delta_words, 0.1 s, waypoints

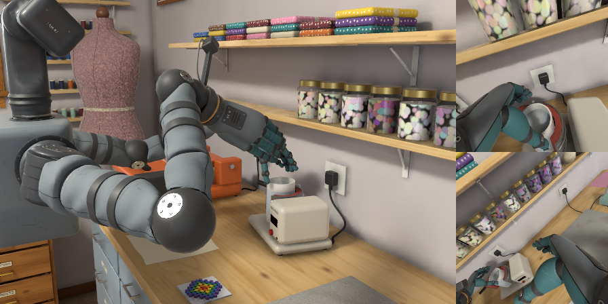R 50 161 865, 18 47 86, 92 23 -32, 96, tips 15 -12 123, 21 106 124, 4 106 125, -13 107 122, -28 104 102. L 146 336 1193, 36 91 -21, -78 17 -60, 92, tips 15 6 125, 21 -102 125, 3 -100 125, -13 -101 122, -27 -98 106. Camera 508, 0 22 97, 100 0 0

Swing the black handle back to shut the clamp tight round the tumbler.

R away 1 L up 10 ccw 1 open 1t500502499i500501500m500499500r500499500l500497499
